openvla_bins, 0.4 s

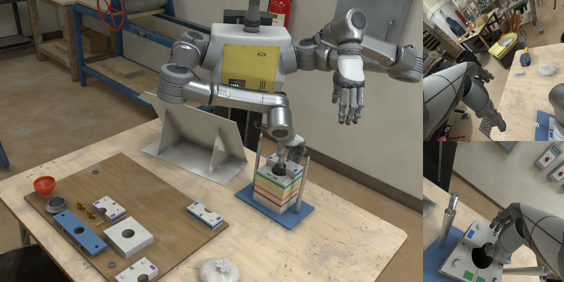R 263 73 1408, -4 84 53, 70 -36 62, 44, tips 14 21 134, 25 81 135, 7 81 135, -11 81 131. L 355 -90 1118, -6 85 53, -2 -53 85, 104, tips 9 10 133, 25 -112 135, 6 -113 135, -11 -113 131. Base. Camera 953, 6 -85 -52

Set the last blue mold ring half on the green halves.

93 108 94 124 155 148 155 127 119 128 128 137 128 128 137 128 128 137 128 128 128 128 128 128 128 255 128 128 128 128 128 128 128 128 128 128 128 128 128 128 128
